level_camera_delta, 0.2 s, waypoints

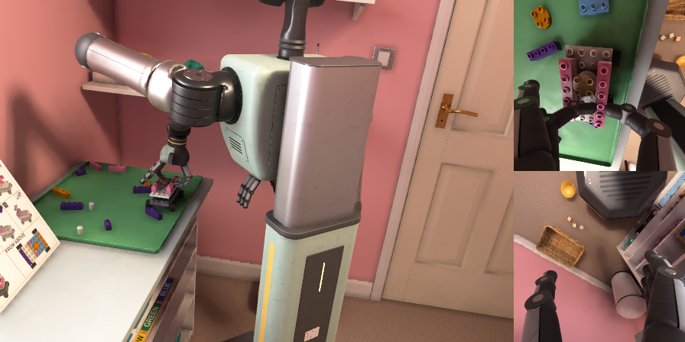R 76 708 1414, 0 100 0, -85 0 -52, 126, tips 0 -75 145, 23 74 147, 0 74 147, -23 74 147. L -226 638 1314, -12 99 2, 98 12 -13, 10, tips 0 16 129, 23 -90 139, 0 -11 130, -23 -89 140. Base. Camera 716, 3 39 92, 100 -9 0

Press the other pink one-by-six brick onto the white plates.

R500500500500500500500 L500502500500500500490t500484490i500505503m500523485r500499499 B500500500
